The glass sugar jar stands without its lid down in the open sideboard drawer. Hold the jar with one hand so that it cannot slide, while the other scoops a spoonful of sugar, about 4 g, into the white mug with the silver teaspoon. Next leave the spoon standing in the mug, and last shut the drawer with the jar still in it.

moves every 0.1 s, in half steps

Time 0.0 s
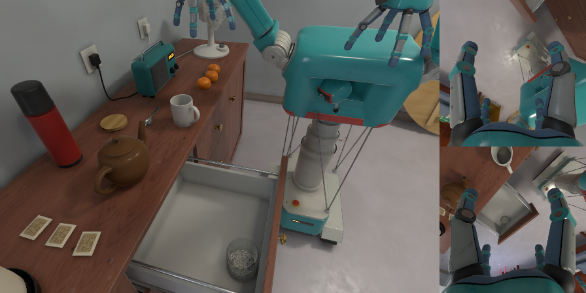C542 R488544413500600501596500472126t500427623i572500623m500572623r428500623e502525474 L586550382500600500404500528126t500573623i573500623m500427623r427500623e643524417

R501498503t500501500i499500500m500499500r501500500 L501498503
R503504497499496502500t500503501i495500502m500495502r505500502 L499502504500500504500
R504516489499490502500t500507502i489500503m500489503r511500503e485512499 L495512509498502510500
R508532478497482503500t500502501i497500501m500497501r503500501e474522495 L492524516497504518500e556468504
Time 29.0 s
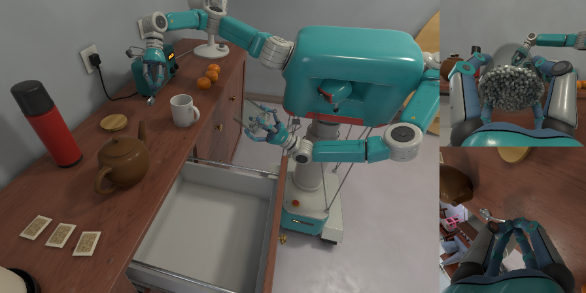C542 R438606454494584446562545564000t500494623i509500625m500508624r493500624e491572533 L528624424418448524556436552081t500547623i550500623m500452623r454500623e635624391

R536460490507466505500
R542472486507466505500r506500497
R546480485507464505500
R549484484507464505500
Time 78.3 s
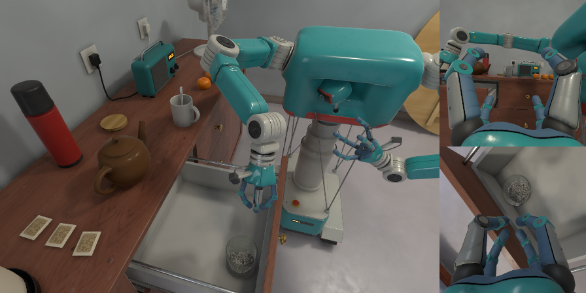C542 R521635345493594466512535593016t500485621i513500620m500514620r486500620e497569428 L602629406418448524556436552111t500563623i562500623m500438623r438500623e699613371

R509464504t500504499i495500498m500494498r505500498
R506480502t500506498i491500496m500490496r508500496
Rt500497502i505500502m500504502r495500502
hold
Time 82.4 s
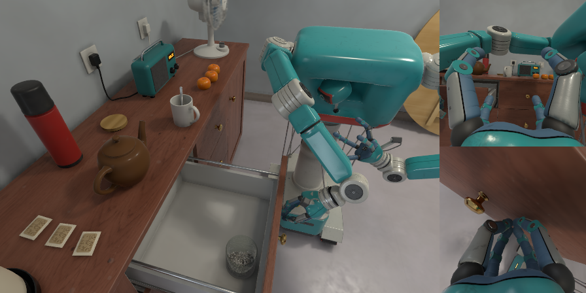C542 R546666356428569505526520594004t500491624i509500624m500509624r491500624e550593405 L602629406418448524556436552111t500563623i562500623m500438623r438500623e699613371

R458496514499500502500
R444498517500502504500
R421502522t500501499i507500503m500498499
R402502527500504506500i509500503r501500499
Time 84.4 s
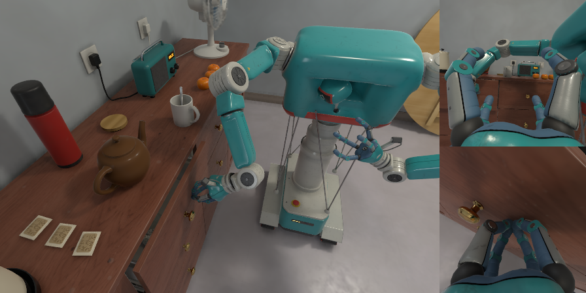C542 R474667377417555510526523594003t500492623i506500622m500509623r491500623e504586419 L602629406418447524556436552111t500563623i562500623m500438623r438500623e699613372

R450494513e471512521
R457494512e479506516
R457494512i520500508m500495498
R459494512
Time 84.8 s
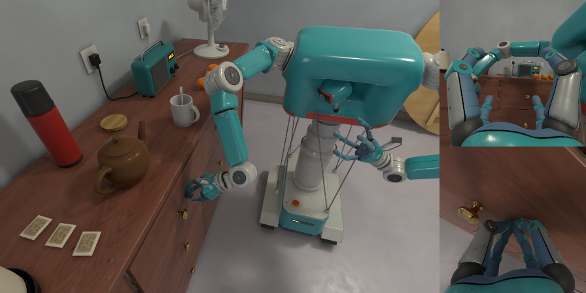C542 R469667378417555510526523594003t500492623i506500622m500508623r491500623e500587422 L602629406418447524556436552111t500563623i562500623m500438623r438500623e699613372

R460494510i521500508
R469494508m500497499
Ri522500508m500499500
Ri523500508
Rm500500499
R481496506
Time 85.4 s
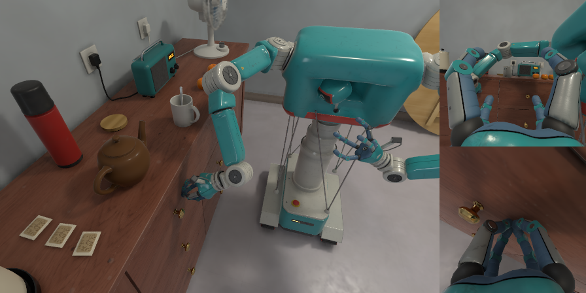C542 R467666379417555510527524594004t500491624i506500622m500509623r491500623e498587423 L602629406418447524556436552111t500563623i562500623m500438623r438500623e699613372

R476496508i524500508
R469494508t500502499m500499500
R471496508i525500508
Ri526500508
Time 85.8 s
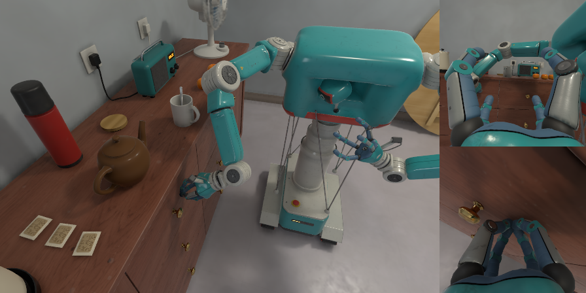C542 R465666379417555510526524593005t500491624i506500622m500510624r491500623e498587424 L602629406418447524556436552111t500563623i562500623m500438623r438500623e699613372

hold
Rt500501499m500498499
Ri527500508
R478496507
R473496509t500501500i528500509m500497499
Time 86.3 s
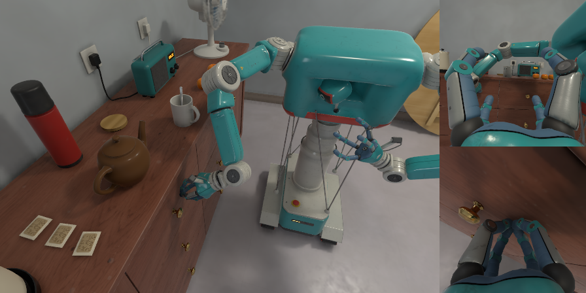C542 R465666379417555510526524593005t500491623i506500622m500510623r491500623e498587424 L602629406418447524556436552111t500563623i562500623m500438623r438500623e699613372

R467494509
Ri529500509
R466496511500504504500i530500509
Rt500501499m500497499
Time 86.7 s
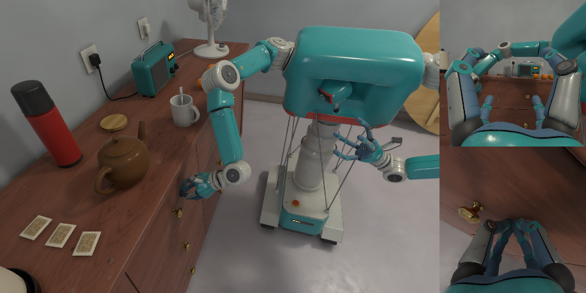C542 R465666379417555510526523594005t500491624i506500622m500509624r491500623e497587424 L602629406418447524556436552111t500563623i562500623m500438623r438500623e699613372

Ri531500508
R469496509t500500499i533500508r499500500
R483496504
R505496498t500497499i538500507m500501499r496500500
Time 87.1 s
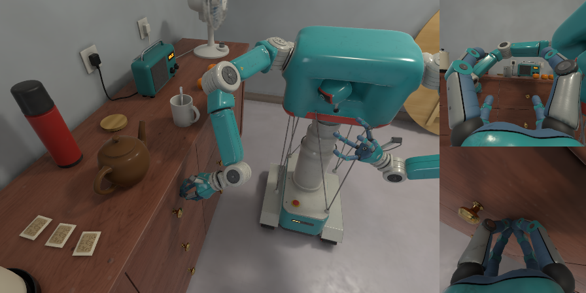C542 R466667379417554511527524593005t500490623i507500623m500509624r491500623e498587424 L602629406418448524556436552111t500563623i562500623m500438623r438500623e699613372

R540492490t500496500i540500507m500503499r496500500
R571486482i536500504m500505500
R588476476t500490501i528500498m500512501r490500500
R593466473t500496500i487500496m500506500r495500500
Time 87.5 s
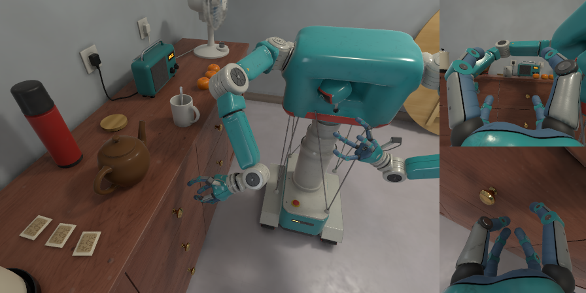C542 R481663374416553511527524593018t500483623i546500628m500515623r485500623e504587419 L602629406418448524556436552111t500563623i562500623m500438623r438500623e699613372

R588460478t500489500i484500495m500512500r488500500
R575464482t500489500i484500496m500512500r488500500
R554472486t500489500i495500497m500512500r489500500
R535482492
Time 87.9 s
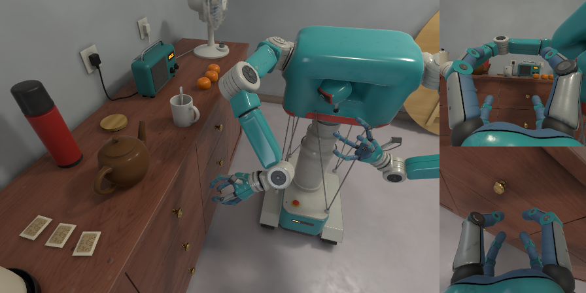C542 R495657371416553511527524593042t500472623i529500623m500527623r473500623e512584415 L602629406418448524556436552111t500563623i562500623m500438623r438500623e699613372

R517490496r496500500
R504494500
hold
hold
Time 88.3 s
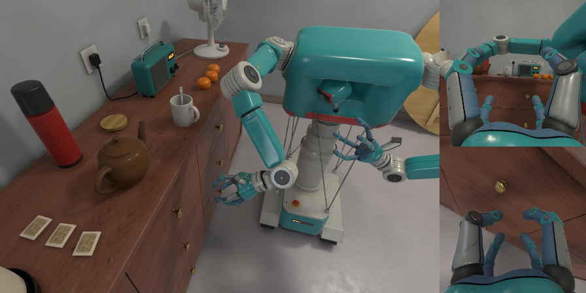C542 R496656370416553511527524593046t500470623i530500623m500530623r470500623e513584414 L602629406418448524556436552111t500563623i562500623m500438623r438500623e699613372

hold
hold
hold
hold
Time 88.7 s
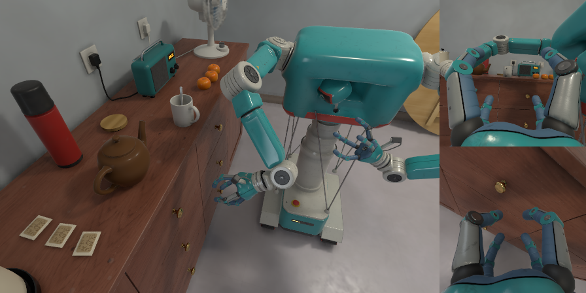C542 R496656370416553511527524593046t500470623i530500623m500530623r470500623e513584414 L602629406418448524556436552111t500563623i562500623m500438623r438500623e699613372

hold
hold
hold
hold
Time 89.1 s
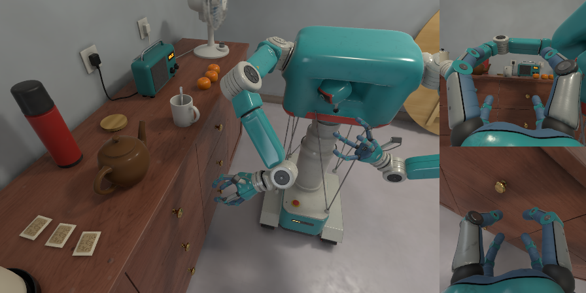C542 R496656370416553511527524593046t500470623i530500623m500530623r470500623e513584414 L602629406418448524556436552111t500563623i562500623m500438623r438500623e699613372

hold
hold
hold
hold
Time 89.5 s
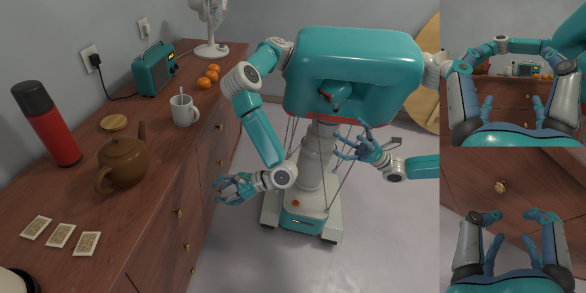C542 R496656370416553511527524593046t500470623i530500623m500530623r470500623e513584414 L602629406418448524556436552111t500563623i562500623m500438623r438500623e699613372

done
